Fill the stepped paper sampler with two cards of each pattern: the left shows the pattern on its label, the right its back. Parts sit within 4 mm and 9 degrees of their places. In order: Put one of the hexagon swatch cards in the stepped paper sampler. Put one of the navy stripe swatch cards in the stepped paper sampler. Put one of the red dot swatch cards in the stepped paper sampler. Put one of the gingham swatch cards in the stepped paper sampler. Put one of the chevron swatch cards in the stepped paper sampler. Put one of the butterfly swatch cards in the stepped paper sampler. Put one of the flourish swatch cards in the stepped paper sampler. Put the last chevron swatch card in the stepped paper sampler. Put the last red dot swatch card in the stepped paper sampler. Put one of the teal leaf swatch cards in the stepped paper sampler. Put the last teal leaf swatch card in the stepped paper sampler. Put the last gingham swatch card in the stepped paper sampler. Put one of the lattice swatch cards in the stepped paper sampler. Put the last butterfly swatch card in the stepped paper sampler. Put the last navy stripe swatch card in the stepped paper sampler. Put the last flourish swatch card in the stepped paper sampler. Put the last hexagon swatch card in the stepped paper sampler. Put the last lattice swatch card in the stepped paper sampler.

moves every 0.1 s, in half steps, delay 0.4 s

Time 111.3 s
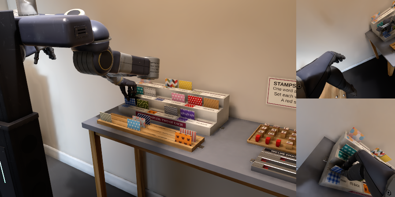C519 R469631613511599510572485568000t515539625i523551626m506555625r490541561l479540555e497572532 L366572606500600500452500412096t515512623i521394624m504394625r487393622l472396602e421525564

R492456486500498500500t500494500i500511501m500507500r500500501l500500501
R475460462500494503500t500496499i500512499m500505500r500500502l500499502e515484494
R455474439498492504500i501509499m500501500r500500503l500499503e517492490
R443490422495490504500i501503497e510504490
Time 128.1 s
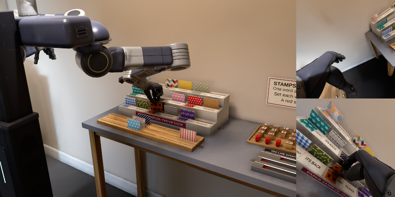C519 R503629586523597509555479581000t515540624i524554625m506554626r490541561l479540555e523556503 L366572606500600500452500412096t515512623i521394624m504394625r487393622l472396602e421525564

R504504495e504508482
R500500497e501506494
Re500502500
hold
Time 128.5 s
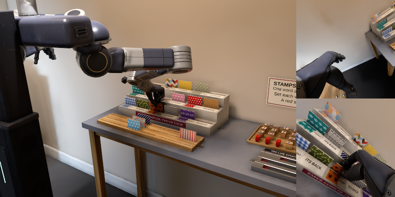C519 R504631586515598515556479580000t515540624i524554625m506554626r490541561l479540555e525557498 L366572606500600500452500412096t515512623i521394624m504394625r487393622l472396602e421525564

Rt500503499m500498499
Rt500501500i500499500m500499500
R498498497t500499500i500501500m500501500
Rt500498500i500502500m500502500
R496494495t500497500i500504500m500504500
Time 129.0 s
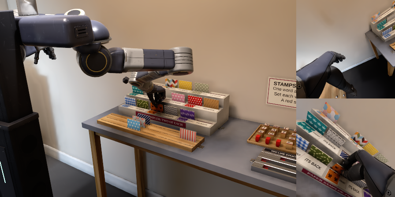C519 R504631586513598516556479580000t515540624i524554625m506554626r490541561l479540555e525558496 L366572606500600500452500412096t515512623i521394624m504394625r487393622l472396602e421525564

R496476495t500495500i500505500m500505500
R494458492t500495500i500504500m500505500r500500502l500500502e505468496
R481458477497500502500l500499503
R467472458493502508500r500500503
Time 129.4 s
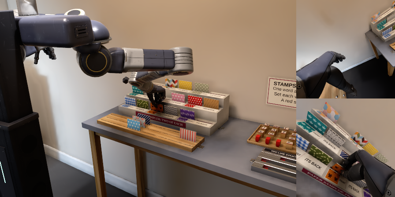C519 R504631585513598516557479580002t514539625i524555626m506555626r490541561l479540555e525558495 L366572606500600500452500412096t515512623i521394624m504394625r487393622l472396602e421525564

R455492441491502509500l500499502e505490484
R449508433490502507500t501500500r500500502
R453518435490502507500r500500502
R460524448493502508500
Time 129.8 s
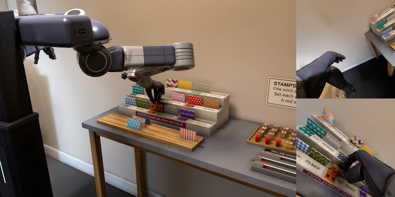C519 R502625583513598515557480580013t514533624i524561626m506561626r490541562l478540557e526553494 L366572606500600500452500412096t515512623i521394624m504394625r487393622l472396602e421525564

R472528466494502505500l501500501e500514500
R485526479495500504500
R492516489497500502500
hold
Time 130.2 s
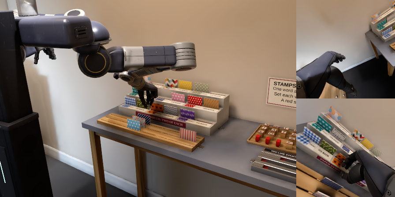C519 R492625569507599509559489580013t515533624i524561626m506561626r490540565l478539559e527554491 L366572606500600500452500412096t515512623i521394624m504394625r487393622l472396602e421525564

hold
hold
R498514501
R498528501
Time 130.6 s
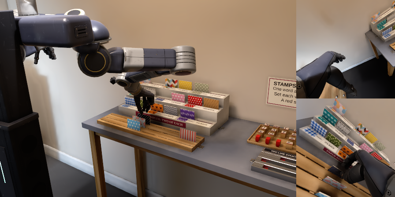C519 R488631564504600505560493580013t515533624i524561626m506561626r490541566l479539560e527557490 L366572606500600500452500412096t515512623i521394624m504394625r487393622l472396602e421525564

R497528500
R499518498
R499510498
R499502498
